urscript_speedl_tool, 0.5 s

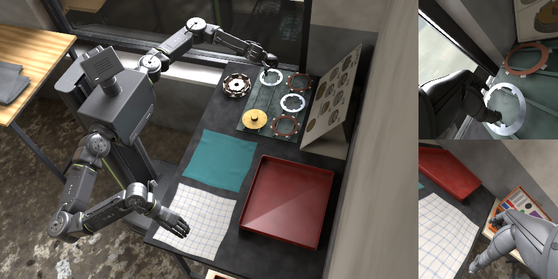R -295 1249 522, 0 100 0, 91 0 -42, 81, tips 13 -10 103, 18 89 104, 3 90 105, -11 90 102, -24 88 86. L 113 1356 1326, 0 100 0, -76 0 -66, 33, tips 12 -8 105, 12 -70 106, 5 -37 63, -8 -34 56, -18 -33 50. Base. Camera 1422, -11 81 57, 99 14 0

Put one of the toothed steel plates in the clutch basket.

speedl(in_tool([0.000, 0.000, 0.000, 0.00, 0.00, 0.00]), a=5) # right
rq_move(0) # right
set_thumb([0.000, 0.000, 0.000]) # right
set_index([0.000, 0.000, 0.000]) # right
set_middle([0.000, 0.000, 0.000]) # right
set_ring([0.000, 0.000, 0.000]) # right
set_little([0.000, 0.000, 0.000]) # right
speedl(in_tool([-0.001, -0.004, 0.056, 0.01, -0.01, 0.00]), a=5) # left
rq_move(150) # left
set_thumb([0.000, 0.000, 0.000]) # left
set_index([0.000, 0.000, 0.000]) # left
set_middle([0.000, 0.000, 0.000]) # left
set_ring([0.000, 0.000, 0.000]) # left
set_little([0.000, 0.000, 0.000]) # left
set_base([0.000, 0.000, 0.000])
